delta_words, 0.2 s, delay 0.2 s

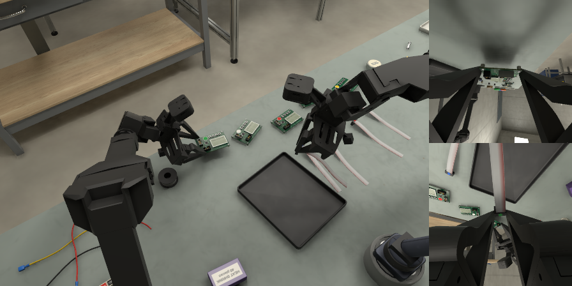R 153 540 419, -42 90 13, -35 -3 -94, 16. L -69 658 522, 70 67 26, -35 0 94, 54. Camera 700, -4 78 62, 100 5 0

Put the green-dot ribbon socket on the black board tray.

R right 6 down 16 near 18 tipnear 1 ccw 5 tipright 1 close 5 L left 8 down 26 near 1 cw 1 close 5
